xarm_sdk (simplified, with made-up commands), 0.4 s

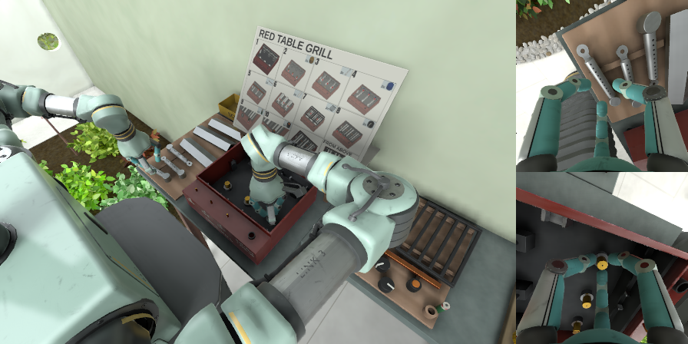R 419 -29 41, -9 -15 -98, -98 19 6, 21, tips 0 -18 146, 16 9 146, -16 9 146. L 304 397 54, 12 1 -99, 99 12 12, 38, tips 0 27 147, 23 -13 146, -23 -13 146. Base. Camera 147 -286 676, 44 47 -77, 67 -74 -7
right.set_servo_cartesian([419.4, -29.3, 41.4, 176.2, -9.3, -100.1])
right.set_gripper_position(127)
right.move_thumb(0.0, -18.4, 146.5)
right.move_index(16.5, 9.4, 146.5)
right.move_middle(-16.0, 9.5, 146.3)
left.set_servo_cartesian([303.9, 396.7, 54.4, 173.2, 0.0, 96.7])
left.set_gripper_position(225)
left.move_thumb(0.0, 26.9, 146.7)
left.move_index(23.2, -13.4, 146.3)
left.move_middle(-23.2, -13.4, 146.3)
base.move(0.0, 0.0, 0.0)

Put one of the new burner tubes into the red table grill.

right.set_servo_cartesian([420.2, -29.2, 68.4, 176.2, -9.3, -100.1])
right.set_gripper_position(130)
right.move_thumb(0.0, -18.5, 146.5)
right.move_index(16.1, 9.6, 146.5)
right.move_middle(-15.9, 10.0, 146.6)
left.set_servo_cartesian([303.6, 395.8, 47.3, 173.2, 0.0, 96.7])
left.move_thumb(0.0, 27.1, 146.2)
left.move_index(23.4, -13.7, 146.4)
left.move_middle(-23.4, -13.7, 146.4)
base.move(-0.1, -0.2, 0.0)
